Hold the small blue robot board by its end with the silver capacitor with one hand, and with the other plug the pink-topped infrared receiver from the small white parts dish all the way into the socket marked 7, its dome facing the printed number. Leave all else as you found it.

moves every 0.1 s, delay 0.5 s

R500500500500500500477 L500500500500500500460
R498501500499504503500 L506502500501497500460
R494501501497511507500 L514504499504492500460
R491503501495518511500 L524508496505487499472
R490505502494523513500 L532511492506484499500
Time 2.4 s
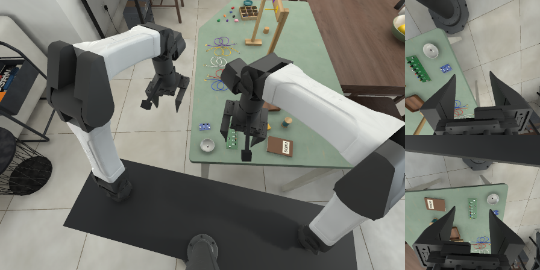C563 R531628307499600500402499521075 L470638346500600501403500523075

R490507502493526514500 L537513490507482499500
R490508502492526514500 L539514488507482498500
R490508503492526514500 L539516488506481499500
R491508504492526514500 L538518487506481499500
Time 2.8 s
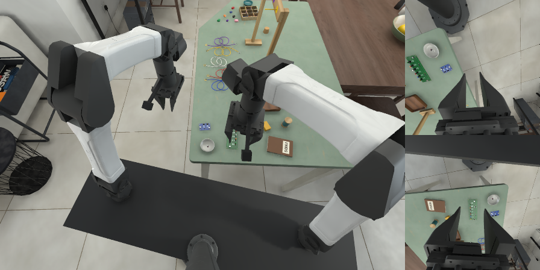C563 R532629307496600498404497527052 L473639344500600502402499521020

R491508505492526514500 L538520488506480499500
R492507505492526514500 L537521487505480499500
R492507506492526514500 L537521488506480499500
R492507506492526514500 L536521489506480499500
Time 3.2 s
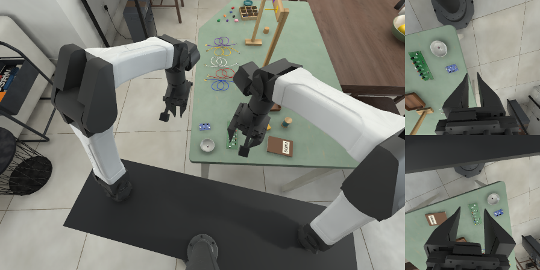C563 R531632307485599492413491549052 L483643339499600505400499509020

R492507506492526514500 L533522490506479499500
R492507507492526514500 L531522491506479499500
R493506508492526514500 L528522492506480498500
R493505508492526513500 L526521494506480498500
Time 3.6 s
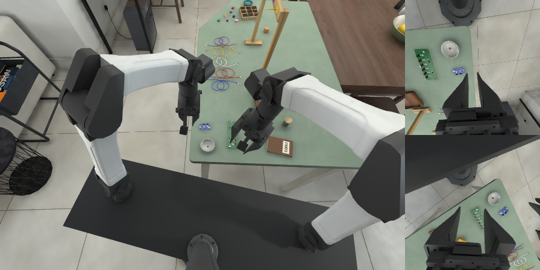C563 R531636307473596488428488569052 L494648333498600508400499495020

R493505509492526513500 L522521496506480498500
R494504509493527513500 L519520498506480498500
R495505508492526513500 L516520499506481499500
R497505507492526513500 L512519500506482499500
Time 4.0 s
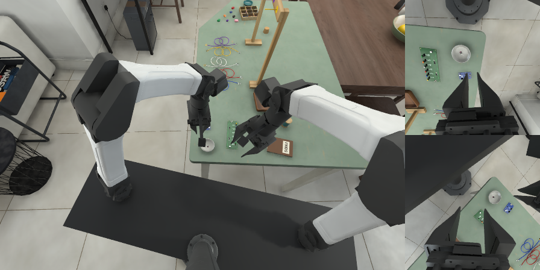C563 R531639306462592487445489583052 L502654329497599511402499481020

R498506505493522511500 L508518500505485499500
R499506501494517509500 L504516499504489500500
R499503501496512506500 L502513500
R498501502 L502508501502496500500
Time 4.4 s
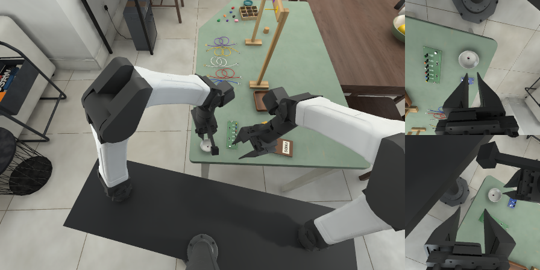C563 R532643306450586489470494595052 L508660325495599514406500465020

hold
hold
R498497503 L502502502
L506507501501498497500
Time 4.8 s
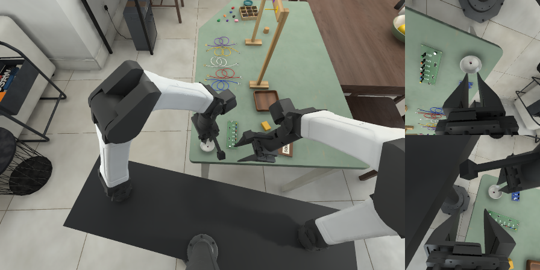C563 R532646305442581492488501599052 L509665324493598516411501455020

L510512501501497495500
L510518500
L510522500500497495500
L508522501500498496500
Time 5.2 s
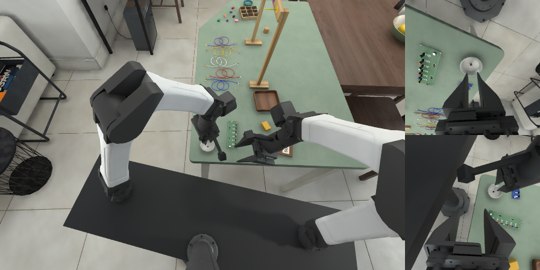C563 R532646306441580494491501600052 L509666324493598517411501454020

L506520500500498497500
L505515501500499498500
L504512501
L503509501500499499500
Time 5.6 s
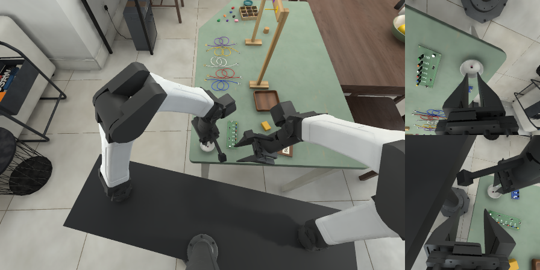C563 R532646306441580494491501600052 L510669324494598516412502453020

L501507500
hold
hold
hold
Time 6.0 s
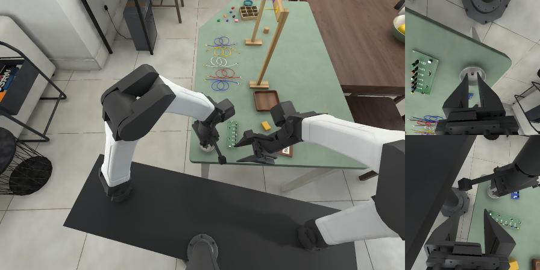C563 R532646306441580494491501600052 L510675324495599516412503452020

hold
L500500501
L498500503500499500493
hold
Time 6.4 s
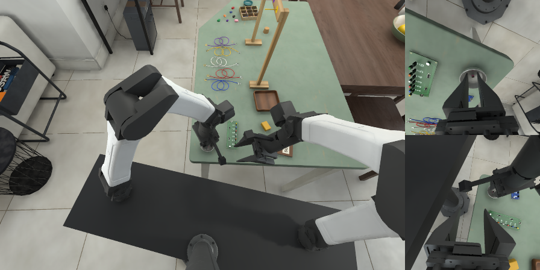C563 R532646306441580494491501600052 L510677324495599516412503452020

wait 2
L500500500500500500493
hold
R498499503 L500498499499501500500
R494503512500501500500 L497490494496503500500
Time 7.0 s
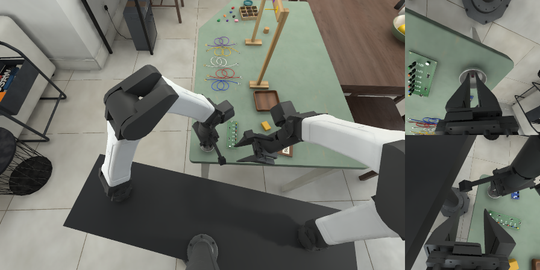C563 R532646306441580494491501600052 L510677324495599516413503451013

R488508524500501499500 L494479489492506500497
R482512537500502499500 L491466489486509497500
R478515546500502499500 L487456492481511493500
R477516549499502498500 L481449499476512490506
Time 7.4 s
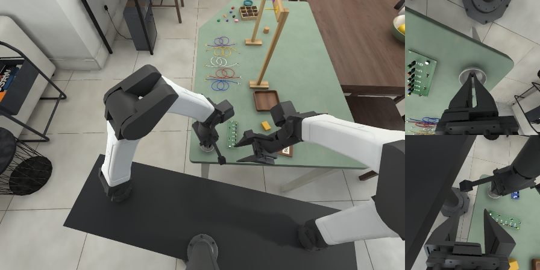C563 R532646306441580494491501600052 L510677324495599516413503451005

R477517549498502498500 L476446505474513487500
R477517548 L473449509472512486500
R478519547497501498500 L471456510472512486500
R478520546 L472464511473511485500
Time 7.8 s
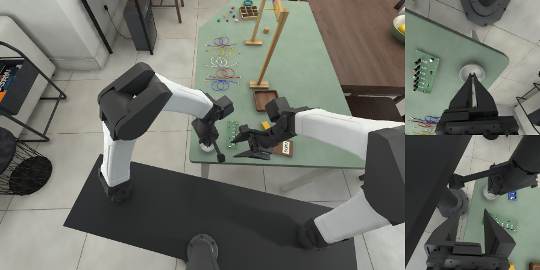C563 R527648313441580493490502599052 L509669324499600510411503454005

R478522546 L474471510474511485500
R478525545 L479479511475509484500
R479528543498501499500 L484486512478508485500
R483529536499501499500 L490496510482506488500
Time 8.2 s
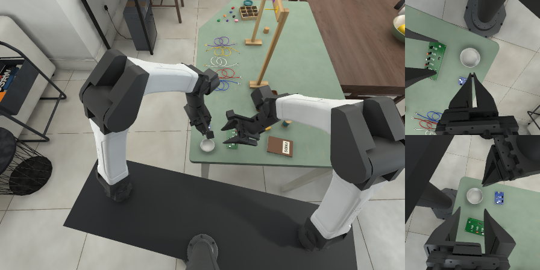C563 R521652327441580493490502600052 L504656331510599493409506458005

R488527526500501499500 L494502508486504491500
R493520515500501499500 L497503503
hold
hold
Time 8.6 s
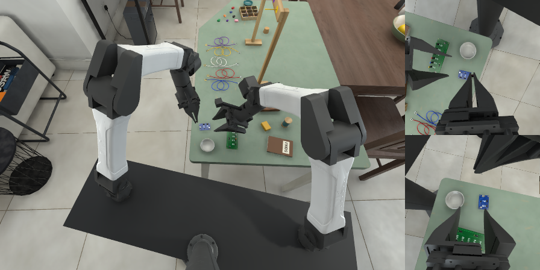C563 R512659344441580493490501599052 L496650340524592470408511462005

hold
R503508501499501494500
R506513499499501489500
R507516499499502485500
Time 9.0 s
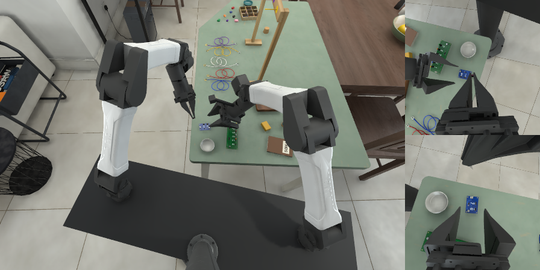C563 R509666350441580493490501599052 L494651344529587460408513463005

R507518498499502484500
R507521499499502484500
R506525500499502484500
R505525499499501485500
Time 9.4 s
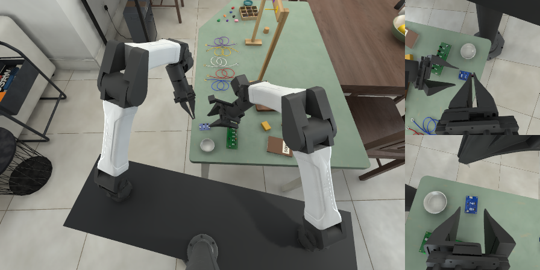C563 R509666351443582494490500599052 L494651343529587459408513463005

R503522498499501487500
R502517499500501491500
R501514501501501495500
R500511501
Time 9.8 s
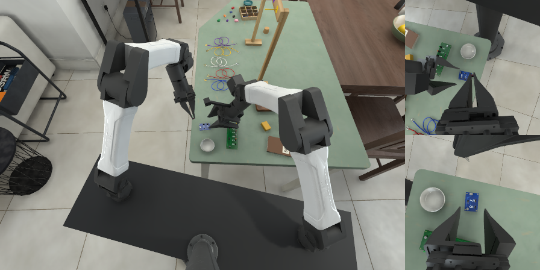C563 R510671351453588494490501600052 L494651343529587459408513463005

R499509501
R499507501500501499500
hold
hold
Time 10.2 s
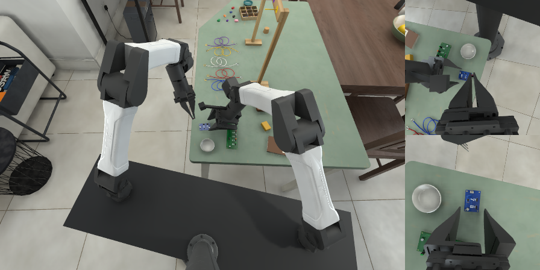C563 R509675350461592495490502600052 L494650343529587459408513463005

hold
R500501501500500500490
R500500501500500500460
R500500501500500500460
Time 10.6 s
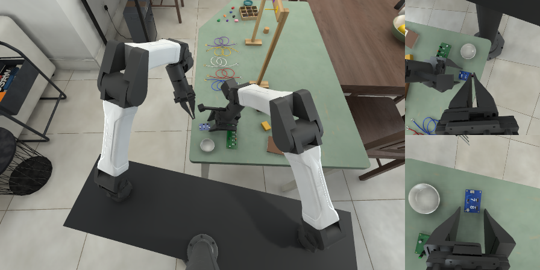C563 R509677350462592495490502600052 L494650343529587459408513463005

R500500500500500500490
R500501499500500500490
R500500499500499500490
R500495502504497500500 L500499499500500500500
R500488506510495500500 L500499500
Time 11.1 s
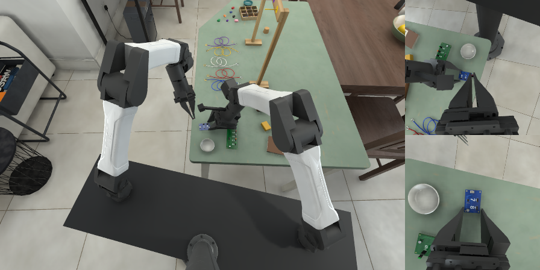C563 R509677351462592495490501600034 L494650343529587459408513463005

R500482508517491500500
R501476510523488501500
R502474508527486501500
R504473506529485501500
R506473504529485501500
R508473504529485501500
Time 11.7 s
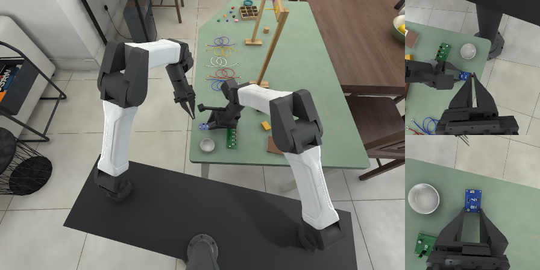C563 R509676350462593496489499599034 L494650343529587459408513463005

R510474502529485501500
R511474499529485501500
R512475493528485502500
R512475489526486502500 L503497499499498500500
